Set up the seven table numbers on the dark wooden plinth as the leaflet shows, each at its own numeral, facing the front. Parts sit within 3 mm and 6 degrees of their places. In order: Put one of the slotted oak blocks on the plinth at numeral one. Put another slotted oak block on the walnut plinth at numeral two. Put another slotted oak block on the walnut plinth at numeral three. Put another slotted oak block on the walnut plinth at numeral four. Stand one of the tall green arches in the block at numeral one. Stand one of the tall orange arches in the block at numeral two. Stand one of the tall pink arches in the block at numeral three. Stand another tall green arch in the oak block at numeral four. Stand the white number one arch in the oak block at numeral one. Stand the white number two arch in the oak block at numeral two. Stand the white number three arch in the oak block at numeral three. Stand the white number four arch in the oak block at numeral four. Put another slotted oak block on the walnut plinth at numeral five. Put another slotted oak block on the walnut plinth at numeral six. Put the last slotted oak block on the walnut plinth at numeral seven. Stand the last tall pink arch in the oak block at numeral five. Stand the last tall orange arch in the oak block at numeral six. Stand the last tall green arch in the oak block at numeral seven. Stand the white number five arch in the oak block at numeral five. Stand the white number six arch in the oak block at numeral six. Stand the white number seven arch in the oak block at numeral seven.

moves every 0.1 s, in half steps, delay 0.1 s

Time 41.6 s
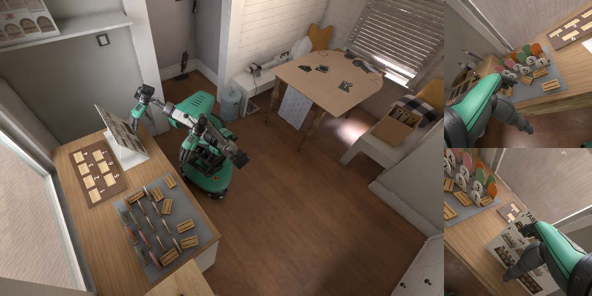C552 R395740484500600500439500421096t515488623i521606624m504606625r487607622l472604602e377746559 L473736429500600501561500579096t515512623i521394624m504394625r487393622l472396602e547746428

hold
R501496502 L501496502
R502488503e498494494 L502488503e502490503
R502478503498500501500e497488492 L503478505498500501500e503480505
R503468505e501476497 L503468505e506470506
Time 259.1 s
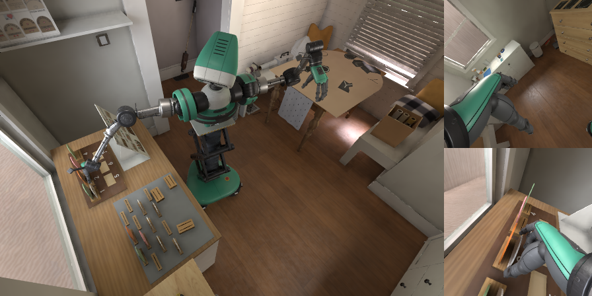C552 R314790416475594479440502580062t515495625i515600625m506543574r490540565l478540559e393695453 L632663481499600500454500589096t515512623i521394624m504394625r487393622l472396602e628685549

R504456501l501500501
R516458506500506500500
R525464510501512502500
R525474508501512502500
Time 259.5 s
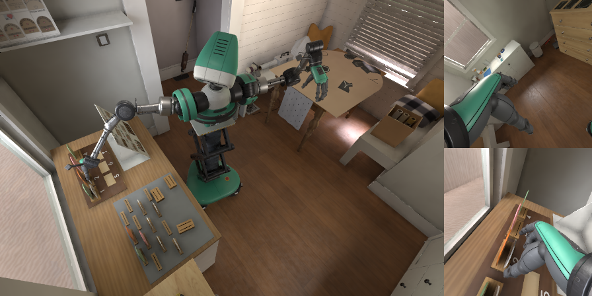C552 R316781417474594479442502582062t515495625i515600625m506543574r490540566l479539560e392689457 L632663481499600500454500589096t515512623i521394624m504394625r487393622l472396602e628685549

R518484505500508500500
R509494502
hold
R500500500
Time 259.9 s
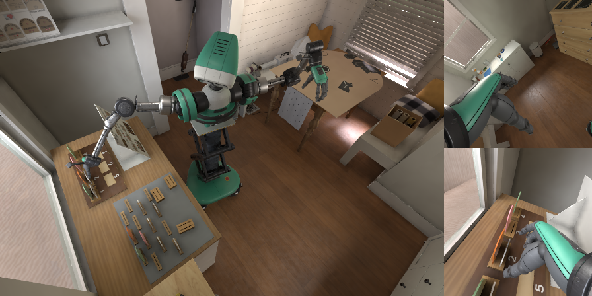C552 R320778418472594481446501584062t515495625i515600625m506543574r490540566l479539560e392685459 L632663481499600500454500589096t515512623i521394624m504394625r487393622l472396602e628685549

hold
hold
B504504502
B512511506
B520519511
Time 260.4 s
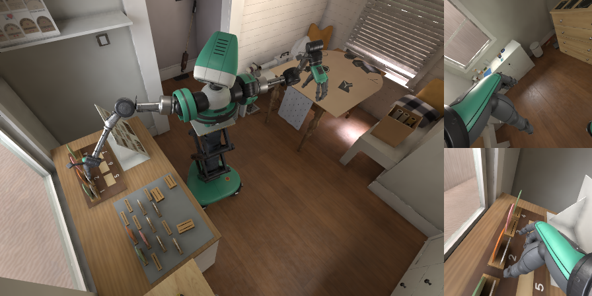C552 R321779417473594481446502584062t515495625i515600625m506543574r490540566l479539560e393685459 L633662482500600500454500589096t515512623i521394624m504394625r487393622l472396602e629685549

B526525514
B532531517
B537536520
B540539522
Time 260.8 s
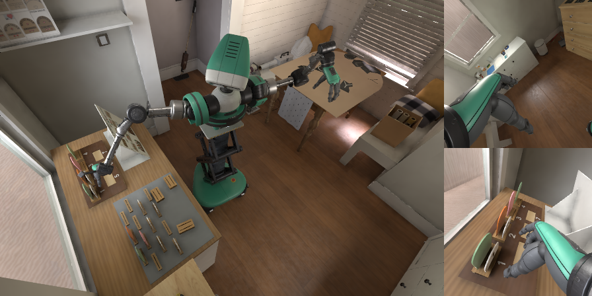C552 R343778403473594479442501581062t515495625i515600625m506543574r490540566l479539560e409685449 L652663482499600500449500586096t515512623i521394624m504394625r487393622l472396602e641685549

B542541523
B542541523
B540539522
B536535520
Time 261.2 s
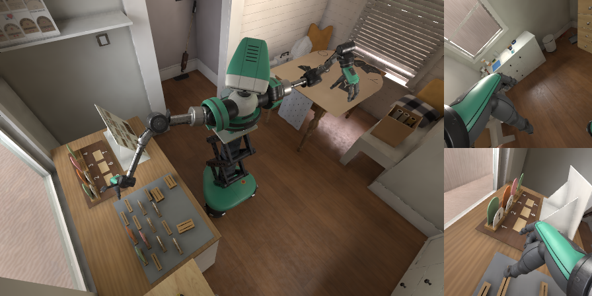C552 R375778384475594478436501577062t515495625i515600625m506543574r490540566l479539560e438685435 L678663484499600500444500583096t515512623i521394624m504394625r487393622l472396602e662685551

B532531517
B526525514
B518517510
B510509506
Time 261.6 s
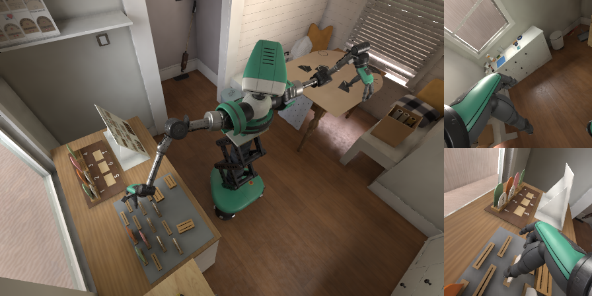C552 R397778373475594477433501574062t515495625i515600625m506543574r490540566l479539560e461685426 L696663487499600500440499580096t515512623i521394624m504394625r487393622l472396602e679685553

hold
hold
hold
hold
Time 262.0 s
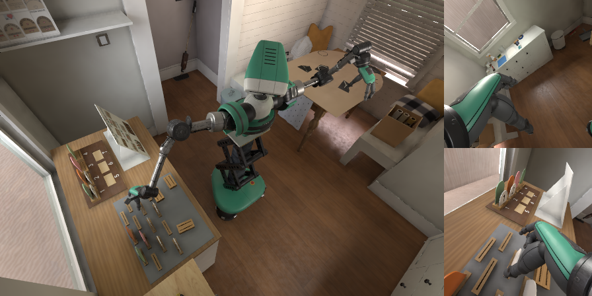C552 R401778371476594476432501574062t515495625i515600625m506543574r490540566l479539560e465685424 L698662488499600500439500579096t515512623i521394624m504394625r487393622l472396602e682685554

hold
R512502503500504502500
R517510509500510502500
R519526510500512502500
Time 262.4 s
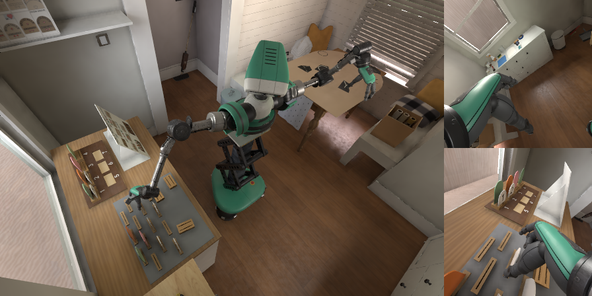C552 R403779372475594477434501575062t515495625i515600625m506543574r490540566l479539560e465685424 L699663488499600500439500579096t515512623i521394624m504394625r487393622l472396602e682685554

R517536509498512502500
R512534505
R506524501
R502512500
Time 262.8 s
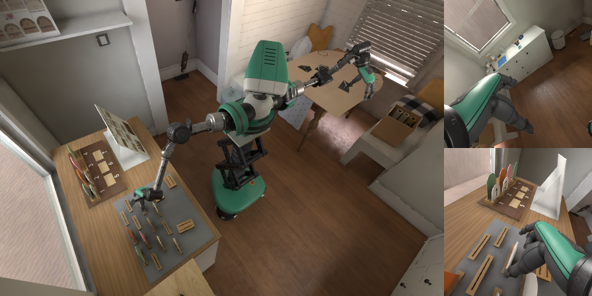C552 R405785373472593478439500579062t515495625i515600625m506543574r490540566l479539560e465688422 L698662488499600500439500579096t515512623i521394624m504394625r487393622l472396602e682685554

hold
hold
R500500500
hold
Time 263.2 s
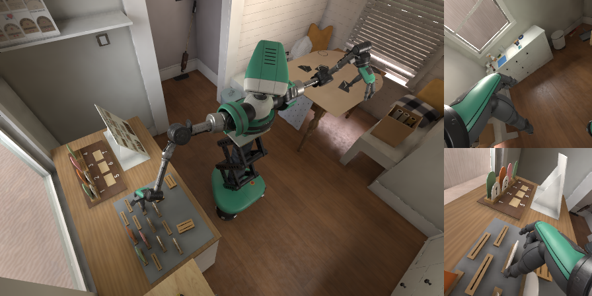C552 R405786373472594478439501579062t515495625i515600625m506543574r490540566l479539560e466689421 L698663488499600500439500579096t515512623i521394624m504394625r487393622l472396602e682685554

hold
R500500500
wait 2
R500514500500500498500
R502528500
R502532500
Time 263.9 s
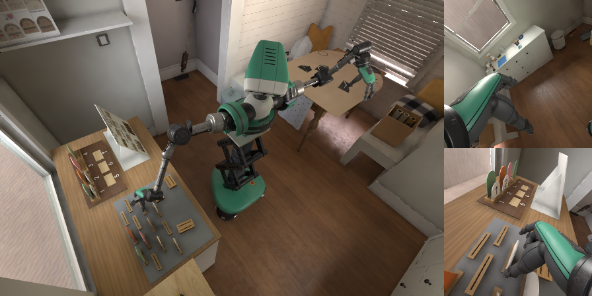C552 R405788373473594478439501579062t515495625i515600625m506543574r490540566l479539560e466690420 L698663488499600500439500579096t515512623i521394624m504394625r487393622l472396602e682685554

R500528500
R500522500
R498512500
R500506500
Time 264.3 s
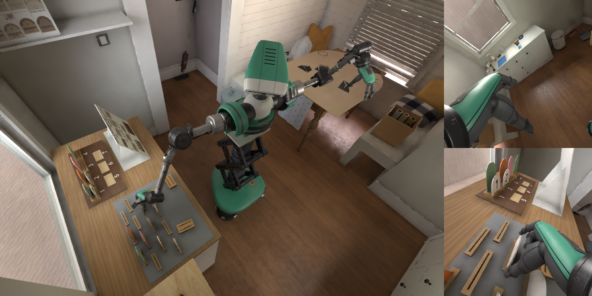C552 R406794373473594478439501579062t515495625i515600625m506543574r490540566l479539560e467694418 L698663488499600500439500579096t515512623i521394624m504394625r487393622l472396602e682685554

hold
hold
Rt500502500i500496500
Rt500508500i500490500
Rt500502500i500498500
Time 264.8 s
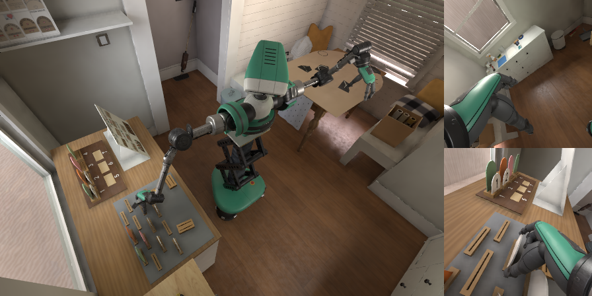C552 R406795373473594478439501579059t515496625i515597625m506543574r490540566l479539560e467694417 L698663488499600500439500579096t515512623i521394624m504394625r487393622l472396602e682685554

Rt499506500i500494501m500500498r500501498l500500498
Rt499502499i500496500m500500501r500501500l500499500
Rt500503500i500495500m500500501
Rt500499500i500502500r500500501l500500501
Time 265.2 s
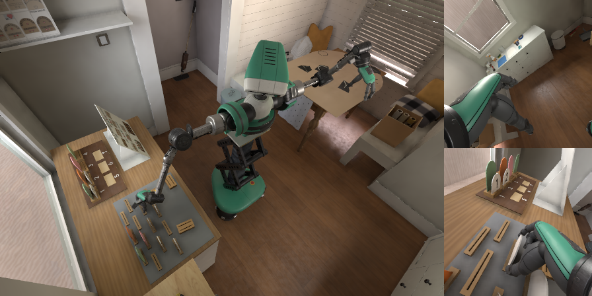C552 R406795373473594478439501579050t515501624i515590626m506543574r490541565l479539559e467694417 L698663488499600500439500579096t515512623i521394624m504394625r487393622l472396602e682685554

Rt500505501i500498501m500500499r500500499l500501499
Rt500506501i500496501m500500497r500500497l501500498
Rt500506500i500494500l501500497
Rm500500497r500500497
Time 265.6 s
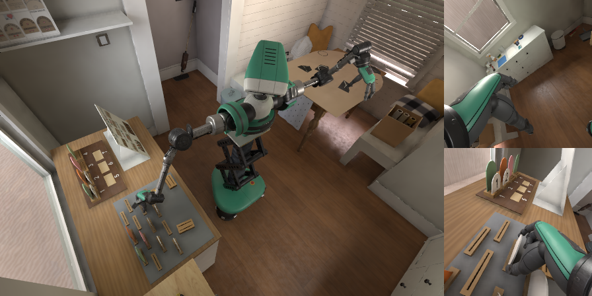C552 R406795373473594478439501579049t515503625i515591626m506543573r490541564l479539558e467694417 L698663488499600500439500579096t515512623i521394624m504394625r487393622l472396602e682685554

Rm500500497r500500497l500500497
Rm500500497
R500496500m500500497r500501498l500501498
R500484500
R500468500m500501498r500501498l500501499
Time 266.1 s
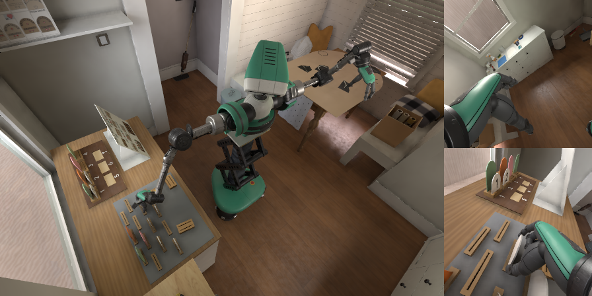C552 R406795373473594478439501579049t515503624i515590626m506544569r490541561l479539555e467694418 L698663488499600500439500579096t515512623i521394624m504394625r487393622l472396602e682685554

R498454498500498500500
R492444497500496502500
R483432490500490504500
R472422484501484506500
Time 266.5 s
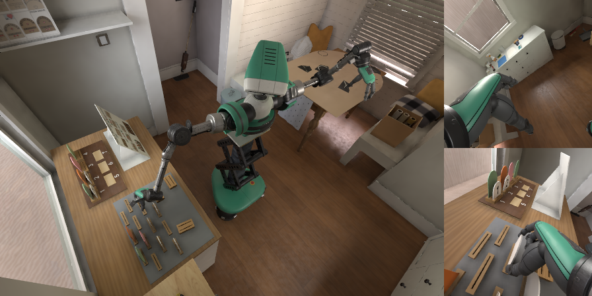C552 R405785372473594477438501578050t515503624i515590626m506545567r490541559l478540554e466688421 L698663488499600500439500579096t515512623i521394624m504394625r487393622l472396602e682685554

R468426483501482506500
R473438486501484506500
R481454490501488506500
R487470493500494504500
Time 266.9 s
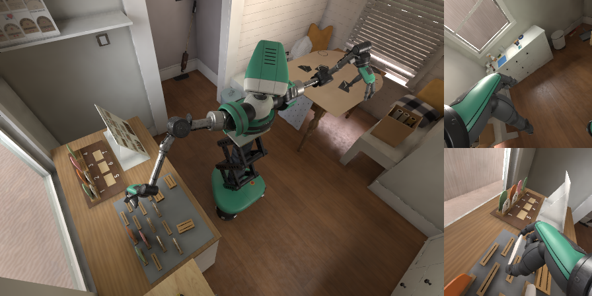C552 R399770369472592475429497570050t515503624i515590626m506545567r490541559l478540554e465681426 L698663488499600500439500579096t515512623i521394624m504394625r487393622l472396602e682685554

R493486495
R498496498
hold
hold
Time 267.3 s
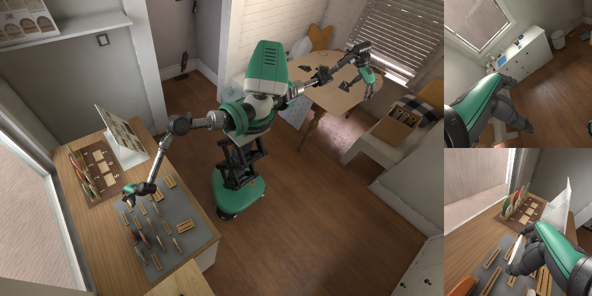C552 R397766368471592474427496568050t515503624i515590626m506545567r490541559l478540554e465679427 L698663488499600500439500579096t515512623i521394624m504394625r487393622l472396602e682685554

hold
R500498500500498500500 B498497497
B494492492
B490487486
B487482480
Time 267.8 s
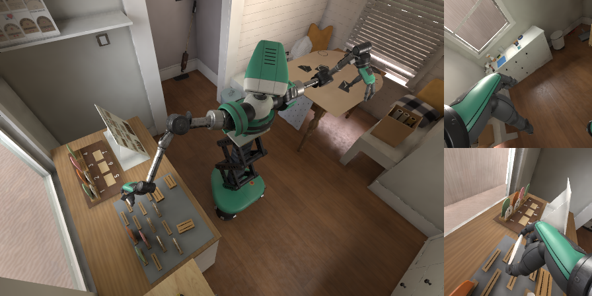C552 R394765370470592474427496568050t515503624i515590626m506545567r490541559l478540554e462679428 L697663486499600500440500580096t515512623i521394624m504394625r487393622l472396602e680685552

B483476475
B480472471
B477470468
B475468465
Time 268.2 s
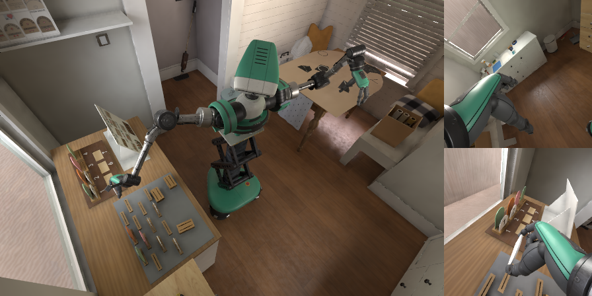C552 R373766383469592476432496574050t515503624i515590626m506545567r490541559l478540554e445679436 L683663476499600500446500584096t515512623i521394624m504394625r487393622l472396602e672685544

B474466463
B474465463
B474465463
B475466464
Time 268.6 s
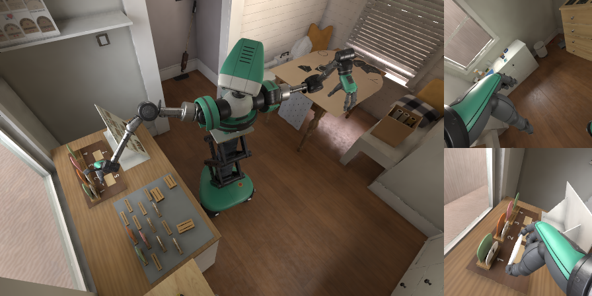C552 R343766405466592480441496581050t515503624i515590626m506545567r490541559l478540554e421679450 L662663465499600500456500590096t515512623i521394624m504394625r487393622l472396602e658685533

B476469466
B479472470
B482475474
R504496500 B485479478
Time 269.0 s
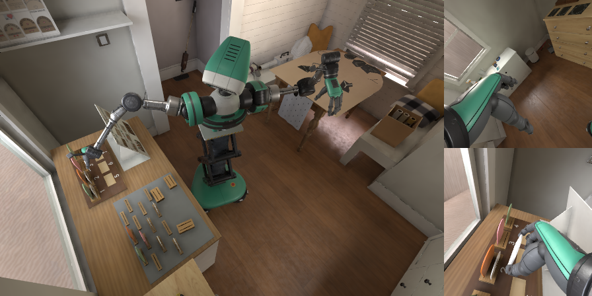C552 R320766427465592483449496586050t515503624i515590626m506545567r490541559l478540554e400679465 L642662456499600500464500593096t515512623i521394624m504394625r487393622l472396602e644685523

B489485483
B493490490
B497496496
hold
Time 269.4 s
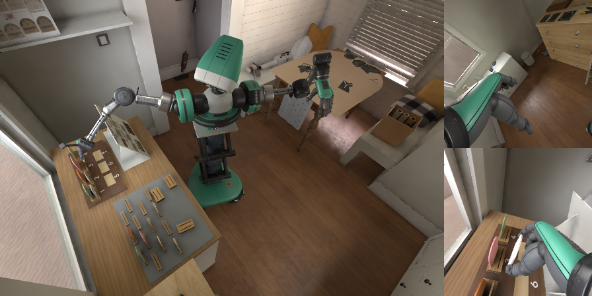C552 R305766442464592485454496589050t515503624i515590626m506545567r490541559l478540554e390679474 L629662451500600500470500595096t515512623i521394624m504394625r487393622l472396602e637685519

hold
hold
hold
hold
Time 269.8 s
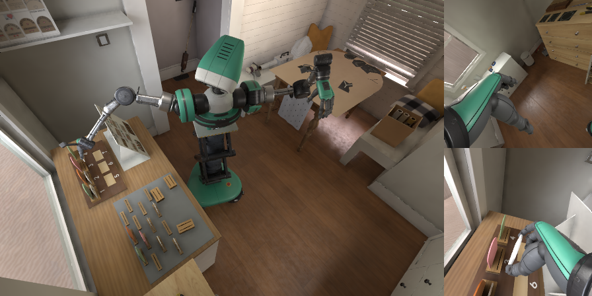C552 R306765442463592485454496589050t515503624i515590626m506545567r490541559l478540554e390679474 L630663451499600500470500595096t515512623i521394624m504394625r487393622l472396602e637685519

R491514500501496502500
R484526499502490504500
R474542497503484505500
R468556498503480507500
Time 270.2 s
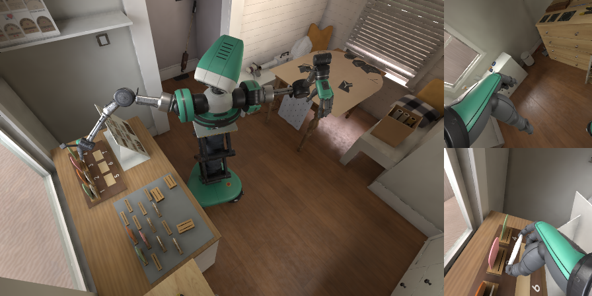C552 R304768442463592485452495588050t515503624i515590626m506545567r490541559l478540554e389681473 L629662451499600500470500595096t515512623i521394624m504394625r487393622l472396602e637685519

R471562498503482507500
R478556500503488505500
R488542499
R497526499
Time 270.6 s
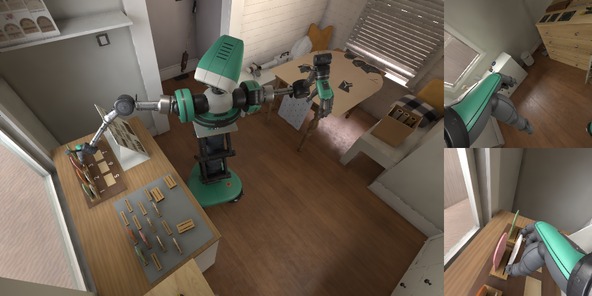C552 R297781442461590482441490580050t515503624i515590626m506545567r490541559l478540554e388690467 L629663451499600500470500595096t515512623i521394624m504394625r487393622l472396602e637685519

R503512501
hold
hold
hold
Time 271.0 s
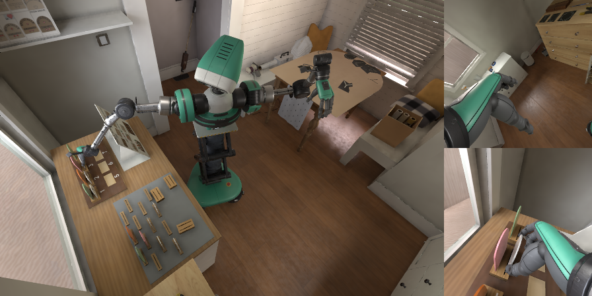C552 R297785442461590482441490580050t515503624i515590626m506545567r490541559l478540554e388693465 L630663451499600500470500595096t515512623i521394624m504394625r487393622l472396602e637685519

hold
R500500500
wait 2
R498500501
R497502499498498501500
R497506499
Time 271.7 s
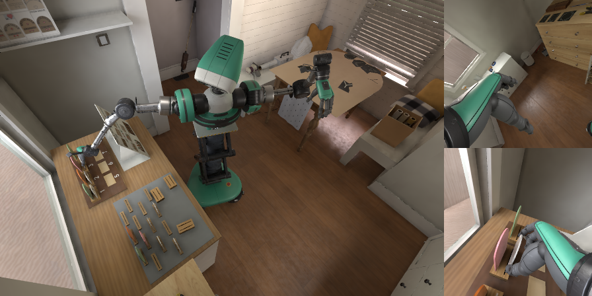C552 R297785442461590482441490580050t515503624i515590626m506545567r490541559l478540554e388694465 L629663451499600500470500595096t515512623i521394624m504394625r487393622l472396602e637685519

R499506503
R501506502
R500508500
R499508498
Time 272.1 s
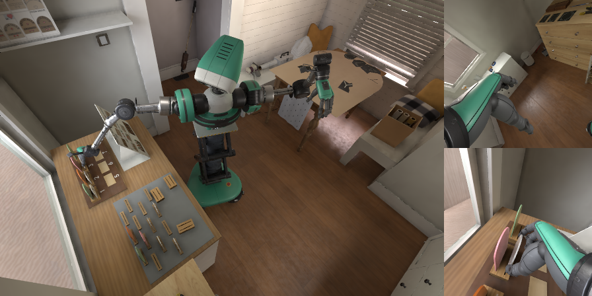C552 R297786442461590481440490579050t515503624i515590626m506545567r490541559l478540554e388694465 L629663451499600500470500595096t515512623i521394624m504394625r487393622l472396602e637685519

R503506496
R505504496
R506502493
R505500491
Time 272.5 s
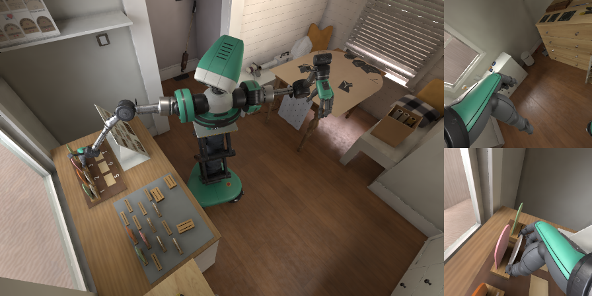C552 R297788441461590481440490579050t515503624i515590626m506545567r490541559l478540554e389696464 L629663451499600500470500595096t515512623i521394624m504394625r487393622l472396602e637685519

R505500491
R504500494499500498500
R502500495498500496500
R497500499498500492500
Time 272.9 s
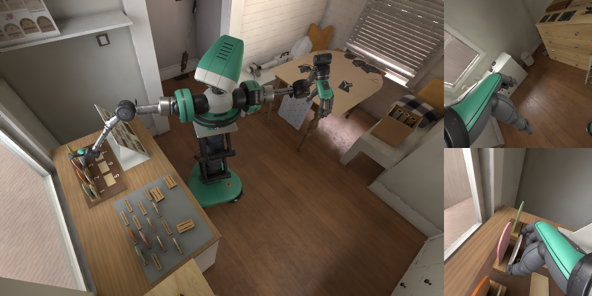C552 R298788439461590481440491579050t515503624i515590626m506545567r490541559l478540554e389696464 L629663451499600500470500595096t515512623i521394624m504394625r487393622l472396602e637685519

R495502503497500488500
R492504502496500486500
R492504502498500486500
R494502501499498489500
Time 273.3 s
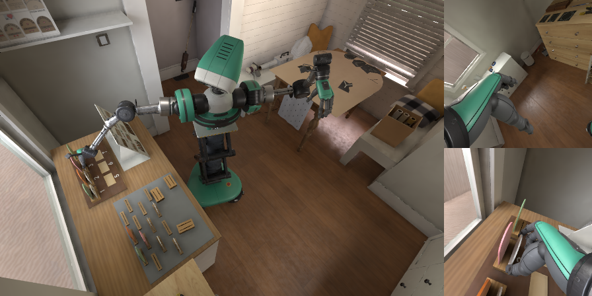C552 R297789439468592479440497580050t515503624i515590625m506545567r490541559l478540554e389697463 L629663451499600500470500595096t515512623i521394624m504394625r487393622l472396602e637685519

R496500502
hold
hold
hold
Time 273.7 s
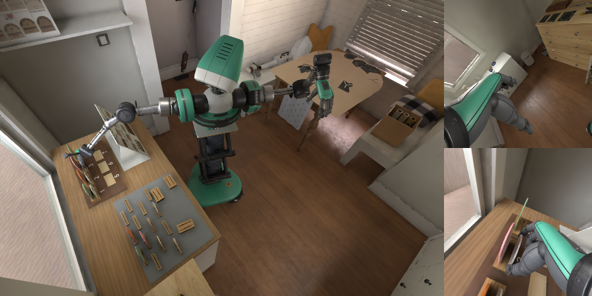C552 R297789439473594478439500579050t515503624i515590625m506545567r490541559l478540554e389698463 L629663451499600500470500595096t515512623i521394624m504394625r487393622l472396602e637685519

R500502500
R500506500
R500508500
R500508500
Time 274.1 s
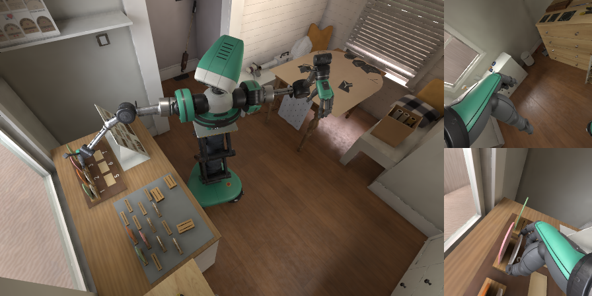C552 R297790439473594478439500579050t515503624i515590625m506545567r490541559l478540554e389699463 L629663451499600500470500595096t515512623i521394624m504394625r487393622l472396602e637685519

hold
R500502500t500504500i501496500
Rt500501500i500499500
Rt500499500i500501500
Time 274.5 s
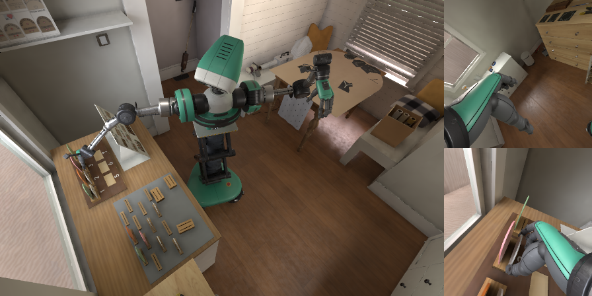C552 R297791439473594478439500579050t515503624i515590625m506545567r490541559l478540554e389700462 L629663451499600500470500595096t515512623i521394624m504394625r487393622l472396602e637685519

Rt500499500i500501500
Rt500498500i500502500
Rt500497500i500503500
Rt500494500i500506500m500500501r500500501l500500501
Rt500494500i500506500m500499504r500498503l500500502
Rm500499505l500500503
R500500500m500499505r500498503l500500503
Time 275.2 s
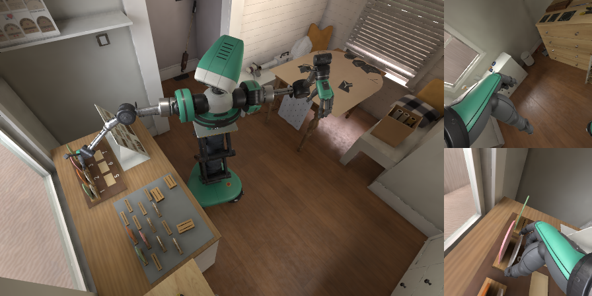C552 R297791439473594478439500579060t515496624i515598625m506544568r490541560l478540555e389700462 L629663451499600500470500595096t515512623i521394624m504394625r487393622l472396602e637685519

Rm500500504r500500502
Rr500500502l500500502
Rr500500502
Rr500500502
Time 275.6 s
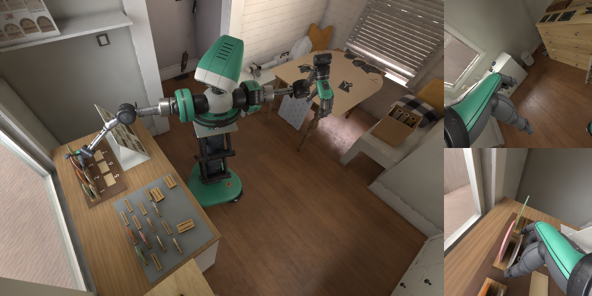C552 R297791439473594478439500579062t515494624i515599625m506544574r490539564l478540558e389700462 L629663451499600500470500595096t515512623i521394624m504394625r487393622l472396602e637685519

Rr500501502l501499501
R500496500l501499501
R500482500
R500462500
R499442498
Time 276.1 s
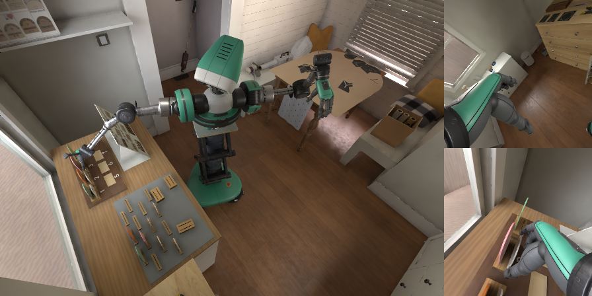C552 R297789439473594479439500579062t515494624i515599625m506544574r490540566l479539559e389699463 L629663451499600500470500595096t515512623i521394624m504394625r487393622l472396602e637685519

R503430496500502500500
R521424483499506498500
R539428466499512498500
R552450451500518500500
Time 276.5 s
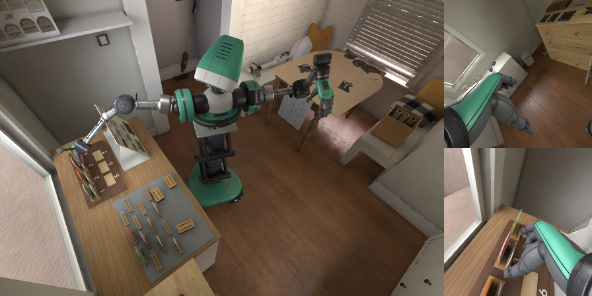C552 R300773437472594479442501581062t515494624i515599625m506544574r490540566l479539559e388688468 L629662451499600500470500595096t515512623i521394624m504394625r487393622l472396602e637685519

R558478446500520500500
R549496455499516498500
R532502469499510498500
R516502486500506500500
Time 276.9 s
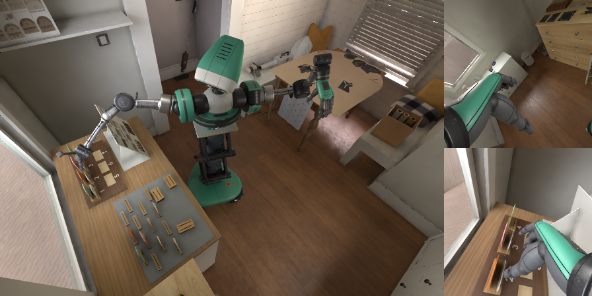C552 R310768428470594482452501588062t515494624i515599625m506544574r490540566l479539559e389685468 L630663451499600500470500595096t515512623i521394624m504394625r487393622l472396602e637685519

hold
hold
hold
hold
B503503503
